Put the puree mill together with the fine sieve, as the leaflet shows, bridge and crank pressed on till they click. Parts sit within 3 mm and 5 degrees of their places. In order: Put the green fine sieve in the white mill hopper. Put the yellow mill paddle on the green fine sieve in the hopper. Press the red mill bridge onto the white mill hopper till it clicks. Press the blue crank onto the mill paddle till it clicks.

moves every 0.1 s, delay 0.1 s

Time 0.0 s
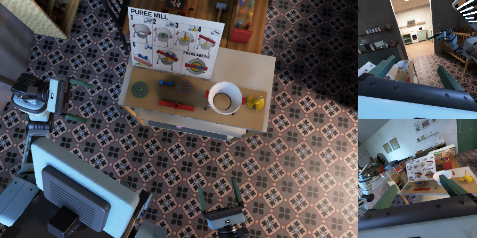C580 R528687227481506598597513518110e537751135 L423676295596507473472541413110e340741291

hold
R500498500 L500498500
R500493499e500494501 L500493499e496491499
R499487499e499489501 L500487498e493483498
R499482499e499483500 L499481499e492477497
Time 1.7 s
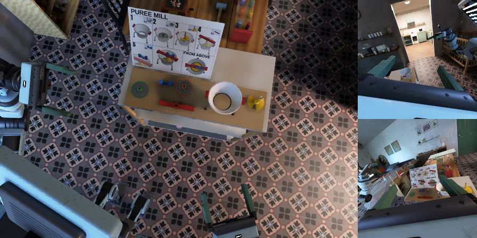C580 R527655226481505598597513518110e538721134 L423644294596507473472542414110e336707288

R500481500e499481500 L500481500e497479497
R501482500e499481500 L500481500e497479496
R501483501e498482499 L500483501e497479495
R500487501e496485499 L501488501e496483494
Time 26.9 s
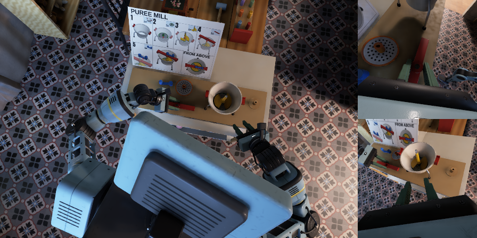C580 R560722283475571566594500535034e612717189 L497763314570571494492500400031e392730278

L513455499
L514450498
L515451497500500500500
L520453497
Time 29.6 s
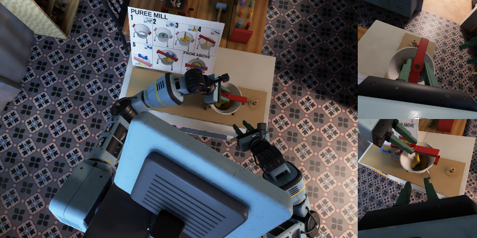C580 R560722283475571566594500535034e612717189 L551727315570571494492500400031e444714295

L502509502
L500511500
L500512500
L500511500
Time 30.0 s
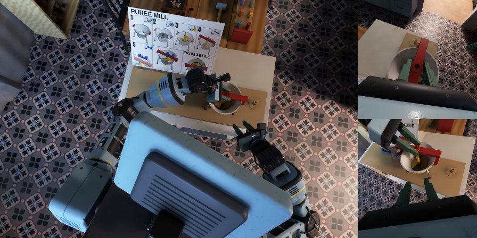C580 R560722283475571566594500535034e612717189 L553731317570571494492500400031e445715294

L500511500500499500500
L500507500500498500500
L500505500500498500500
L500502500500501500500
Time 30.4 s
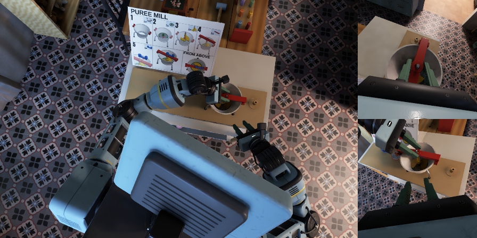C580 R560722283475571566594500535034e612717189 L553735317570571495493500400031e444717293

L500502499500505500500
L500503500500503500500
L500505500500499500500
L500506500
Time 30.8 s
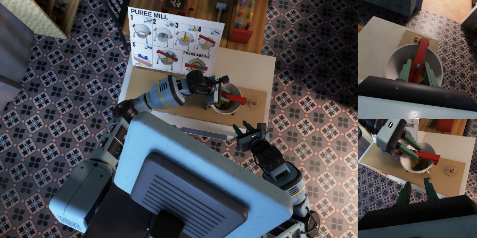C580 R560722283475571566594500535034e612717189 L553736317570571493490500400031e445717293

L500506500500499500500
L500506500
hold
hold
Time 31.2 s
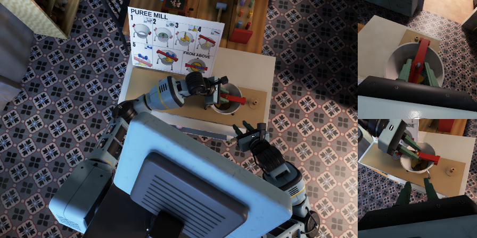C580 R560722283475571566594500535034e612717189 L552738317571570494492500400031e444718293

L501503500
L500501501500500500517
L500500501
R500500500
hold
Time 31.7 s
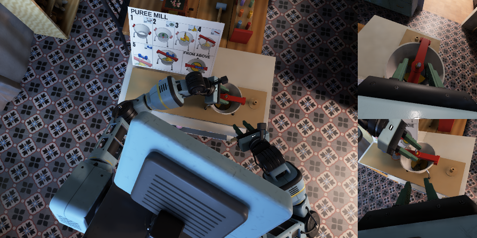C580 R560722283475571566594500535034e612717189 L552738317571570494492500400048e444718293

hold
hold
L493491500
L484481501500499500500
L471478505500498500500
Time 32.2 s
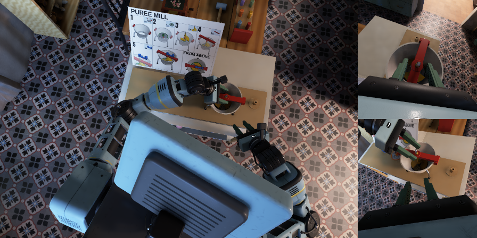C580 R560722283475571566594500535034e612717189 L551735317571570495492500400048e443717293

L460483508500497500500
L454496512500495500500e461508500
L453509515500492500500
L453515516500491500500
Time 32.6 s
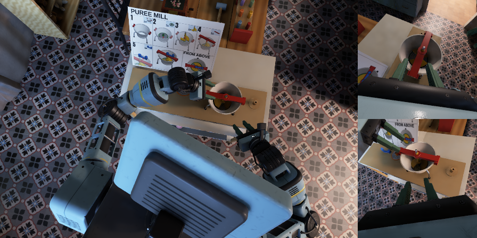C580 R560722283475571566594500535034e612717189 L533730321571570500499500400048e429718295

L452515516500492500500
L452516516500492500500
L452516516500491500503
L452516516499491500500
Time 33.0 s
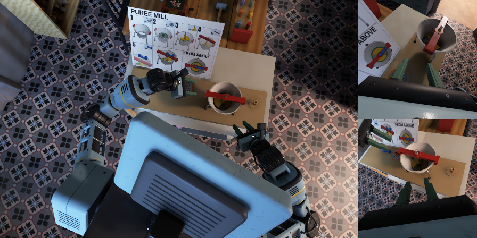C580 R560722283475571566594500535034e612717189 L512737328571570509512501401048e410722292

L453516516499492500496
L454517517500492500500
L456519517500492500500
L463525517500493500505
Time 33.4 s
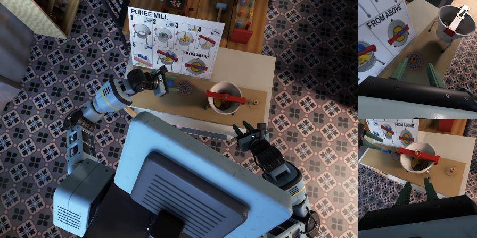C580 R560722283475571566594500535034e612717189 L492744336569570518525500403051e393722285

L472530517500495500500
L488530513500497500500
L500526510
L506519506
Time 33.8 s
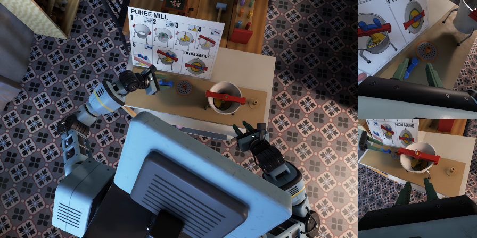C580 R560722283475571566594500535034e612717189 L483756342568570522531500405046e386723280

L507513503
L505506501
L501503500
hold
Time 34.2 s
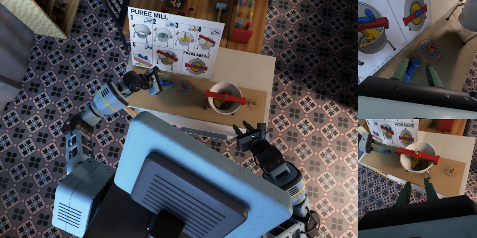C580 R560722283475571566594500535034e612717189 L485761343568570522531500405046e390726280

L500500500
hold
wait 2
L504505502
L508509504500500500492
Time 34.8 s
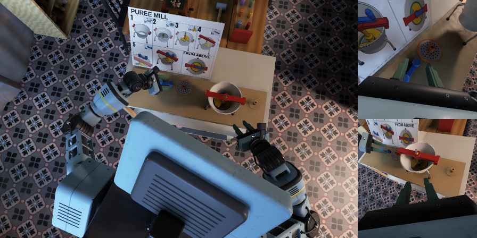C580 R560722283475571566594500535034e612717189 L485761343568570522531500405046e390726280

L509509504
L507506503
L504503501
hold
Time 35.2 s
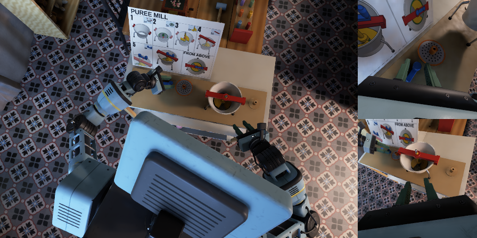C580 R560722283475571566594500535034e612717189 L488764345568570522531500405038e394728281

L500500500
L500500500500500500462
hold
hold
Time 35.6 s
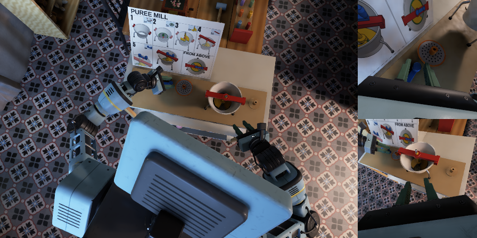C580 R560722283475571566594500535034e612717189 L489765345568570522531500405027e394728281

hold
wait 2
L504496498500501500500
L512488495500503500500
L521477491500505500500
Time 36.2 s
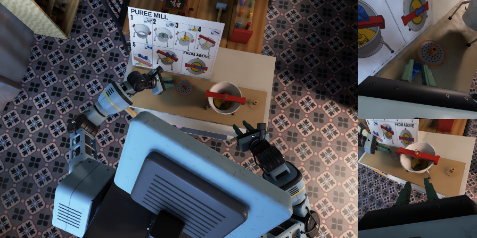C580 R560722283475571566594500535034e612717189 L489764345568570522530500405021e394728281

L528469487500506500500
L533464485500507500500
L534463484500508500500
L534463484500508500500
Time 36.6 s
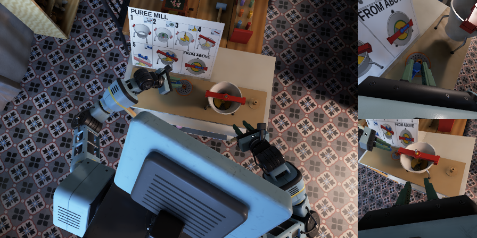C580 R560722283475571566594500535034e612717189 L500752340570570516522500403021e400725286

L534463484500507500500
L535463484500508500500
L536466483500508500500
L538470483500508500500
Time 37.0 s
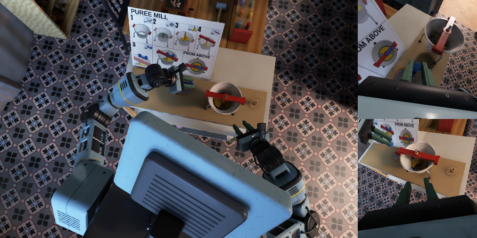C580 R560722283475571566594500535034e612717189 L515736332571570508511500401021e412720293

L540476482500507500500
L540483482500507500500
L537490483500506500500
L530495486500505500500
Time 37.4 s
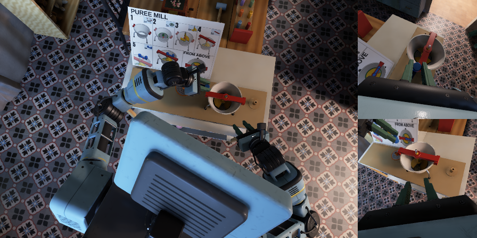C580 R560722283475571566594500535034e612717189 L533725325571570500499500400021e427715297

L522498490500503499500
L513500494500502499500
L505501498
L502500500
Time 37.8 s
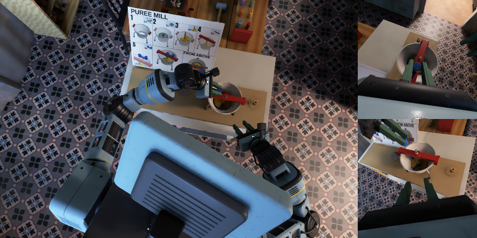C580 R560722283475571566594500535034e612717189 L543724320571570496494500400021e436714297

hold
hold
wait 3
L507500498
L514500495
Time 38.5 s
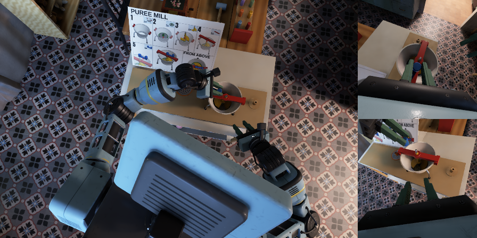C580 R560722283475571566594500535034e612717189 L543724320572570496494500400021e436714297

L518502494
L518504494
L515504495
L510504497
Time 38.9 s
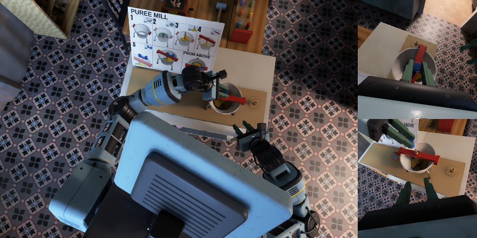C580 R560722283475571566594500535034e612717189 L550725317572570495494500400021e442713296

L505506499
L502508499
L500509500
L499508500
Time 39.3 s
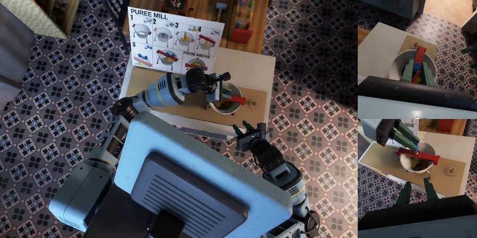C580 R560722283475571566594500535034e612717189 L553727317572570496494500400021e444714295

L500508500
L500507500
L500507500
L500506500
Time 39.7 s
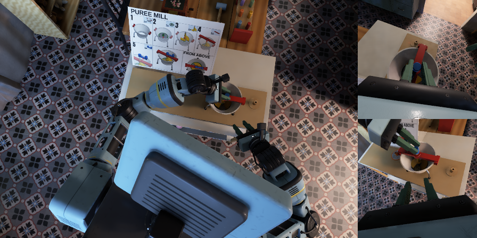C580 R560722283475571566594500535034e612717189 L553731317572570496494500400021e444715294

hold
L500505500
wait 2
L500502500
L499500500500500500517
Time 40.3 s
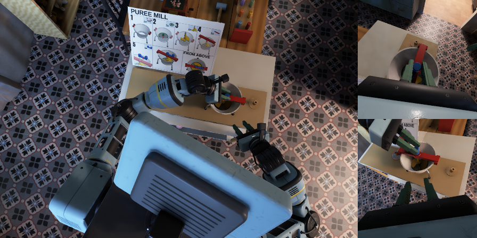C580 R560722283475571566594500535034e612717189 L553731317572569496494500400021e444716294

hold
L500499500
hold
L499498500
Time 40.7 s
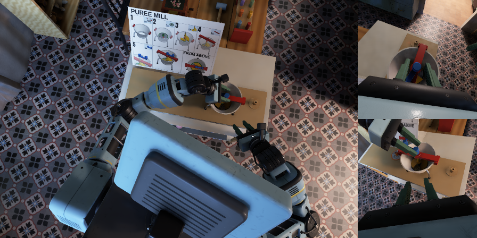C580 R560722283475571566594500535034e612717189 L553731317572569496494500400038e443716294

L492491500
L484480501
L473472502e481495507
L463468502
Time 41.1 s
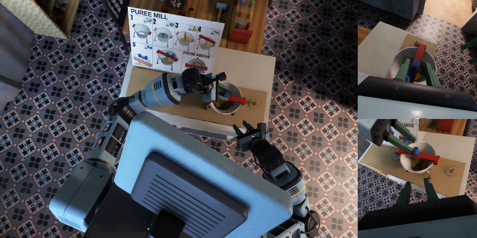C580 R560722283475571566594500535034e612717189 L548725317572569496494500400038e441715296

L456472502
L453476502
L456481502500500501500
L462483502
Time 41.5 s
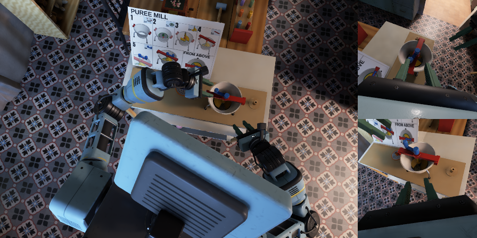C580 R560722283475571566594500535034e612717189 L529713318572569496494500400038e427712298

L472487501
L480492500
L490496500
L497499500
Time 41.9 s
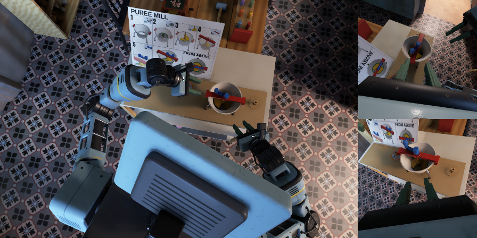C580 R560722283475571566594500535034e612717189 L518708318572569496494501400038e417710299

hold
hold
hold
hold
